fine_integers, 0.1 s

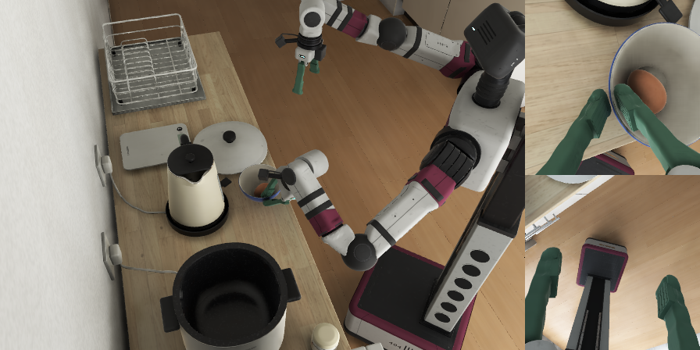R 527 37 254, 0 0 -100, 0 -100 0, 100. L 478 353 71, 53 7 -85, 66 -66 35, 6. Camera 77 1122 1126, 32 -59 -74, -87 -49 1
52650,3733,25436,31407,-3,-15,10000,47818,35258,7100,26127,12018,7934,648

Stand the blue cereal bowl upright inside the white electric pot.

52589,3694,25470,31414,-1,0,10000,47156,36696,11277,25985,12505,7992,19
